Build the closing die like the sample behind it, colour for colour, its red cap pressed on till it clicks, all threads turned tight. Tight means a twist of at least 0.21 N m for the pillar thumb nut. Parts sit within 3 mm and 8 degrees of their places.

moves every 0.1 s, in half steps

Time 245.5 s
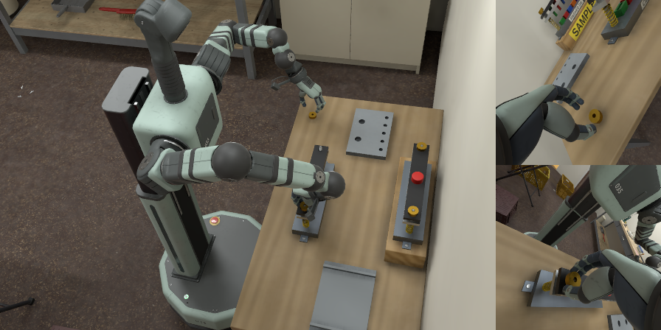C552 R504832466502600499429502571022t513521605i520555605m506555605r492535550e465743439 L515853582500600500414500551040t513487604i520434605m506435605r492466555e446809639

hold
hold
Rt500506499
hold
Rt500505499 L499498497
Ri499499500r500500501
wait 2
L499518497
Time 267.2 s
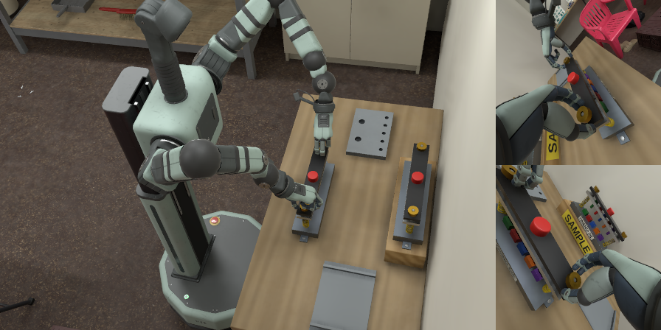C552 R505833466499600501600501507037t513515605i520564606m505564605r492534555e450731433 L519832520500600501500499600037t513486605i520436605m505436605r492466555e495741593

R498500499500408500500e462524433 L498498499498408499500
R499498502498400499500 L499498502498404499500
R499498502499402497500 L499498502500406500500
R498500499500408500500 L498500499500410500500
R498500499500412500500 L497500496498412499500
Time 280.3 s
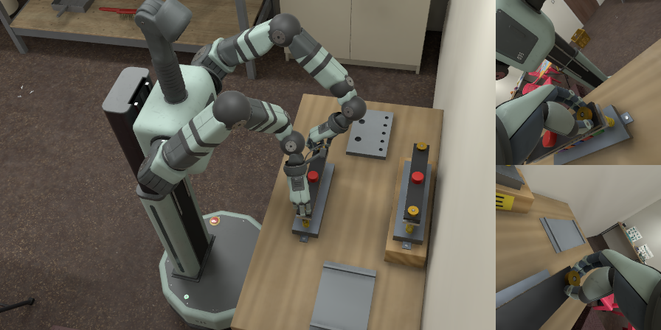C552 R504833465500600501507501400019t511522604i520554605m505553605r492536547e466734472 L520832520500600500600500497020t512478605i521445605m505444605r492464547e498743552

L497498501500500500500t500488496m500505498
Lt500487496m500506498
Lt500486496
hold
hold
R501500503500498500500t504509498i499494499m500496499 L496498500500498500500t500492498i499503499m500504498
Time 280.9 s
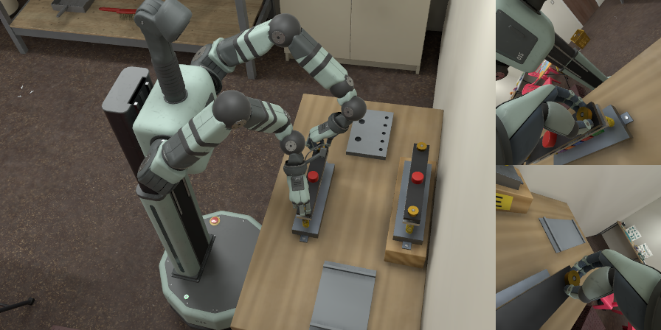C552 R504833465500600500506500400019t511522605i521555606m505553605r492536547e466734472 L520832520500600500600500497020t513477604i520445605m506444605r492464547e498743552

R501500503500496500500t501502500i500499500m500499500 L496498500500496500500t500499500i500501500m500501500
R501498503499494502500t500499500i500501500m500501500 L497498501500494500500t500501500i500499500m500499500
R501500503501494503500 L498498499500494500500
R499500502502490501500t500499500i500501500m500501500 L498498499500492500500i500498500m500498500
R499500502500480500500i500501500m500501500 L497498501501482498500t500500499i500498500
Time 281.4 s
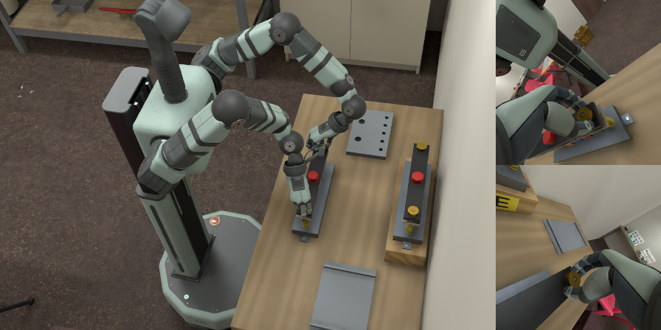C552 R505833465500600500514500401023t511520605i521556606m505555605r492536547e465734472 L520832520500600500600500504024t513480605i520443605m506443605r492464547e499743554

R499500502500448500500t501496500i500505500m500504500 L497498501501446498500t500504500i500495500m500496500
R499498502500412500500t502493499i500509499m500509499r500499503 L497498501498412499500t500506500i500493500m500494500r500501503
R498498504500396500500i499510499m500510499r500498505 L498498504498396499500r500502505
R497498501500396500500t501497500m500506500r500498507 L498498504499396502500t500503500r500502506
R498498499501402498500i499501500m500501500e474492399 L498498499499402502500r500501505e487496590
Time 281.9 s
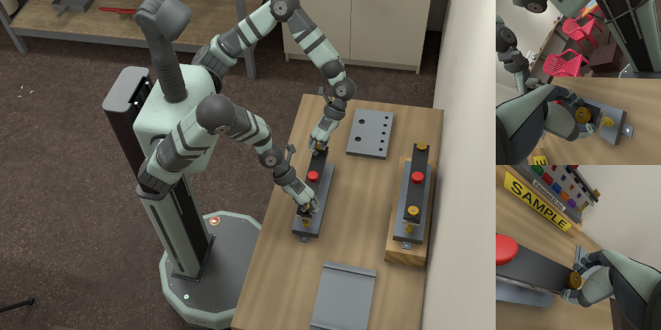C552 R505833466499600500583501444039t512514604i520566605m505565605r492534553e458727462 L519832521500600500563500578036t512485604i520436605m506436605r492466552e499740576

R499500497501408498500t500501500i500498500r500500504 L497498496500408500500r500500504
R500500496498412499500t500501500m500499500 L497498496500412500500
R498500495498414499500 L498498499500414500500
R496500498500414500500e457528401 L497498501500414500500
R498500499500408500500e464520434 L498498499500408500500
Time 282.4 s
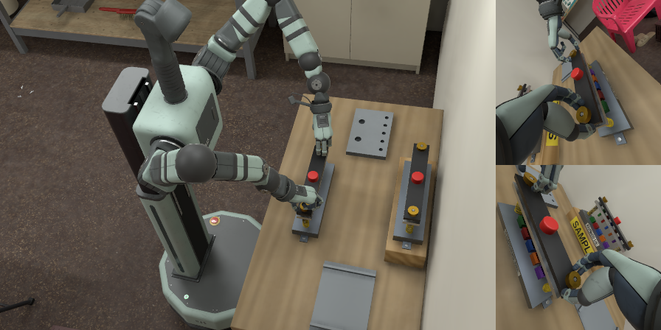C552 R505833466499600500597501524037t513515604i520564605m505564605r492534555e448731431 L519832520499600500483499599036t512485604i520436605m506436605r492466555e493737591

R499498502498400499500 L500498500499404497500
R499498502500402500500 L500498500499406497500
R500500500500408500500 L498500499500408500500e494474438
R500500500501412498500 L499498497499412502500
R496500503500414500500 L498498499498414499500
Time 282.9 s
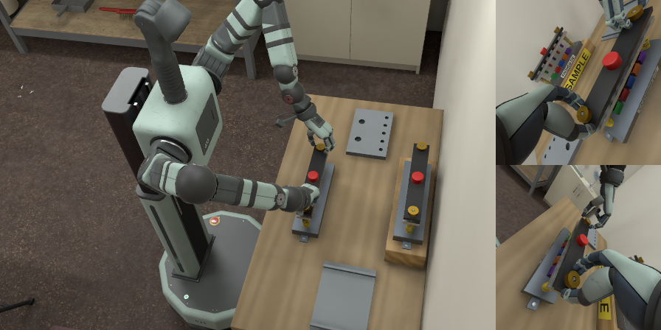C552 R505833466500600500543500590037t513515604i520564605m505564605r492534555e447738422 L519832520499600500414499551036t512485604i520436605m506436605r492466555e489729577

R496498503500414500500 L496500500498414499500
R496498503500410500500 L496500500500410500500
R496500503500406500500 L500500500499404502500
R497500505500400500500 L502500501498398499500
R497498505500396500500 L501500503500396500500
